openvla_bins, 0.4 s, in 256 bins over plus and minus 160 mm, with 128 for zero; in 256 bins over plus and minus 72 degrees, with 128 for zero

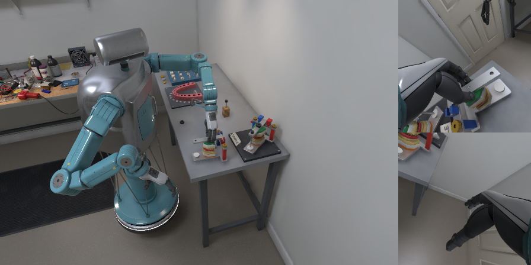R -165 240 1043, -5 75 66, 98 15 -10, 96, tips 15 -12 123, 21 106 124, 4 106 125. L 51 27 1254, -7 77 63, -26 -63 73, 25, tips 16 -24 125, 24 -64 126, 7 -65 125. Base. Camera 963, -4 -76 -65

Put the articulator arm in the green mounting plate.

128 128 128 128 128 128 255 128 128 128 128 128 128 128 128 128 128 118 120 128 128 128 84 127 128 128 128 124 128 128 125 128 128 128 128
